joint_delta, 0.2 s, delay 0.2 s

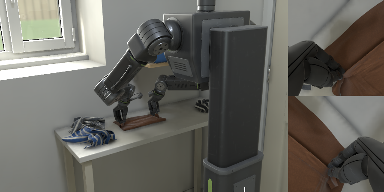R joints 32 16 -48 73 15 -64 42, 555 -96 832, -16 0 -99, 99 0 -16, 0, tips 14 38 104, 19 47 107, 4 41 106, -11 38 102, -23 40 92. L joints 41 20 -66 72 23 -61 54, 557 90 832, -16 0 -99, -99 0 16, 0, tips 12 -40 103, 19 -45 106, 3 -43 106, -10 -38 102, -23 -40 92. Torso joints 852. Base. Camera -798 792 1420, 82 -50 -29, -53 -85 -3

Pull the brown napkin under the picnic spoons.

R526473502421532512467500t505534478i497474487m500489493r500500500l500500500 L514469503422540518457501t506468479i496525487m501513493r500500500l500500500
